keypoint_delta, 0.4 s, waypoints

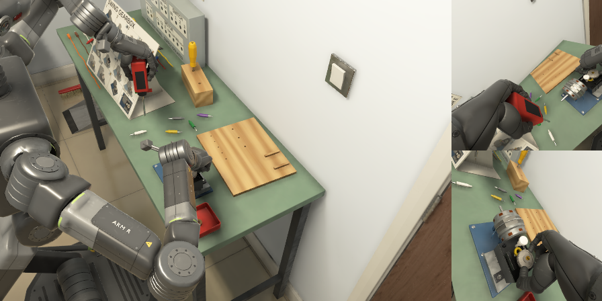R -78 917 772, -2 100 1, 41 0 91, 19, tips 17 23 107, 17 69 108, 6 45 62, -10 43 56, -22 42 51. L -231 707 967, 0 100 0, -94 0 -33, 35, tips 5 -20 123, 22 -69 125, 5 -71 126, -13 -71 122, -27 -67 109. Base. Camera 992, 2 72 69, 100 -3 0

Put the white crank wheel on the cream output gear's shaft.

R500505499506501514493501486t501521492i504479489m500500501r500500500l501500501 L500499500513500505485500495t508461487i499521493m500512496r501505499l500500500 B500500500
